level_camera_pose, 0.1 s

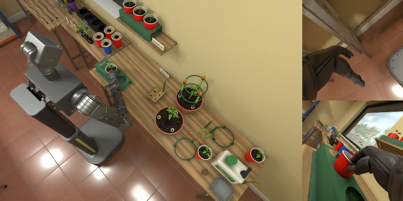R -290 1219 837, -13 78 61, -18 -62 76, 0, tips 13 34 104, 19 45 105, 5 44 106, -9 36 47, -19 36 43. L -611 1536 797, -9 99 -11, -64 -14 -75, 79, tips 12 8 104, 19 -82 105, 5 -84 105, -8 -34 56, -18 -33 50. Base. Camera 2091, 2 90 44, 100 -3 0
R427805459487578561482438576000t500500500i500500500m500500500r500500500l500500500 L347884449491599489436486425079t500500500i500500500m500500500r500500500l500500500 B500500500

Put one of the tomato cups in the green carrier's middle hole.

Rt500499500i499501500m499501500 L347884449491599489436486425057t500489500i501513500m500512500
